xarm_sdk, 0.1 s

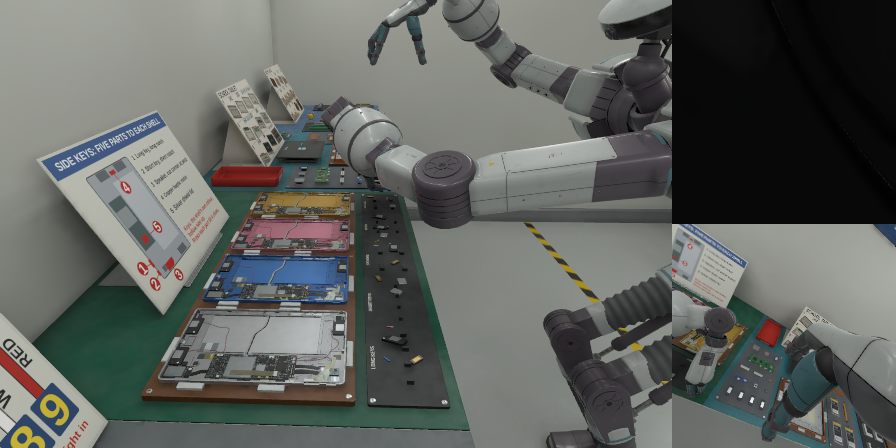R 648 -418 360, 0 0 -100, 100 0 0, 119, tips 21 -14 152, 30 130 154, 6 130 155. L 674 -236 14, -5 -2 -100, 91 42 -5, 0, tips 24 -44 133, 27 -73 135, 8 -54 93. Base. Camera 693 970 444, 9 -91 -41, -100 -10 -1
right.set_servo_cartesian([648.4, -418.4, 360.0, -180.0, 0.0, 90.0])
right.set_gripper_position(850)
right.move_thumb(21.3, -13.6, 151.9)
right.move_index(29.9, 129.6, 153.6)
right.move_middle(5.7, 130.3, 154.5)
left.set_servo_cartesian([673.6, -236.0, 13.7, -177.1, -0.3, 114.7])
left.set_gripper_position(0)
left.move_thumb(24.3, -43.9, 132.9)
left.move_index(27.2, -72.9, 135.4)
left.move_middle(8.4, -54.2, 92.9)
base.move(0.0, 0.0, 0.0)

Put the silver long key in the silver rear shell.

right.set_servo_cartesian([648.5, -418.4, 359.8, -179.9, 0.0, 90.0])
left.set_servo_cartesian([673.9, -237.7, 13.6, -177.7, -0.3, 105.1])
left.move_thumb(24.3, -43.7, 132.7)
left.move_index(27.1, -73.1, 135.5)
left.move_middle(8.4, -54.2, 93.3)
